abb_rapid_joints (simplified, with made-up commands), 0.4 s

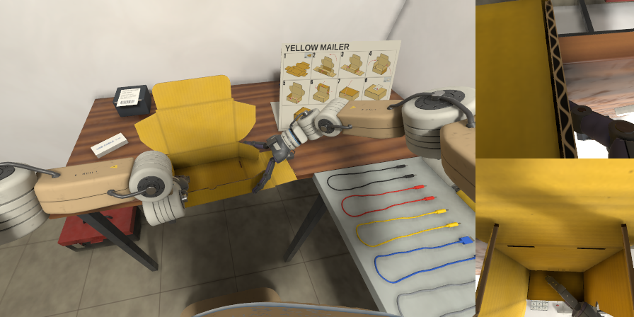R joints 79 26 -117 57 -17 47 -36, 485 -120 888, -2 79 -62, -100 -3 0, 126, tips 0 -92 135, 0 88 137. L joints 69 6 -97 89 -78 -70 81, 488 110 887, 75 9 -65, -5 99 9, 2, tips 0 11 143, 0 -8 142. Torso joints 546. Base. Camera 93 -15 1411, 63 -12 -76, -19 -98 0
T_ROB_R: MoveAbsJ [78.9,26.4,-117.0,57.2,-16.8,46.5,-36.3], v10, fine, tool0;
T_ROB_R: g_MoveTo 126.1;
T_ROB_R: Set_thumb [0.0,-91.8,134.6];
T_ROB_R: Set_index [0.0,87.8,137.2];
T_ROB_L: MoveAbsJ [69.4,6.4,-97.1,89.1,-78.4,-70.3,81.0], v10, fine, tool0;
T_ROB_L: g_MoveTo 2.4;
T_ROB_L: Set_thumb [0.0,11.4,143.2];
T_ROB_L: Set_index [0.0,-7.6,142.0];
Set_torso [545.8];
Set_base [0.0,0.0,0.0];

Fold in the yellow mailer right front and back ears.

T_ROB_R: MoveAbsJ [81.9,25.8,-120.7,53.5,-18.7,52.8,-38.4], v80, fine, tool0;
T_ROB_R: Set_thumb [0.0,-80.8,142.0];
T_ROB_R: Set_index [0.0,77.7,143.9];
T_ROB_L: MoveAbsJ [68.8,5.7,-96.7,88.6,-80.0,-71.3,82.1], v10, fine, tool0;
T_ROB_L: g_MoveTo 0.0;
T_ROB_L: Set_thumb [0.0,-14.4,128.2];
T_ROB_L: Set_index [0.0,25.6,119.8];
Set_base [-0.2,0.0,0.0];
